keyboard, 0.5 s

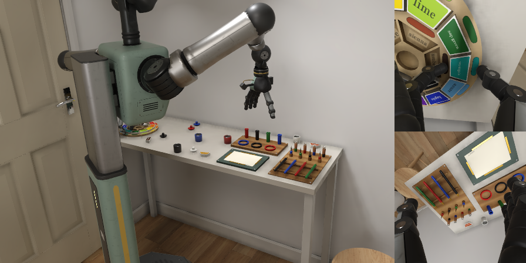R 235 523 1488, 0 100 0, -48 0 88, 126, tips 0 -75 145, 23 74 147, 0 74 147, -23 74 147. L -437 768 1973, 2 100 4, -56 4 -83, 43, tips 0 34 145, 23 -98 133, 0 -27 146, -23 -100 131. Base. Camera 797, -2 38 93, 100 6 0

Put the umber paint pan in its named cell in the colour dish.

L> d9 r22 s9 e5 x13 thumb 0 -3 0 index 0 4 4 middle 0 4 -1 ring 0 3 2
